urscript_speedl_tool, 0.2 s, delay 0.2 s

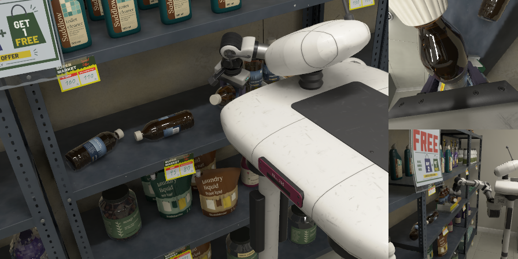R 63 736 1352, 0 93 36, -79 -22 57, 60. Base. Camera 1881, -5 54 84, 100 10 0

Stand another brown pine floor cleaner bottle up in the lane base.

speedl(in_tool([-0.082, -0.053, -0.013, 0.13, 0.36, 1.04]), a=5)
rq_move(138)
set_base([0.000, 0.000, 0.00])
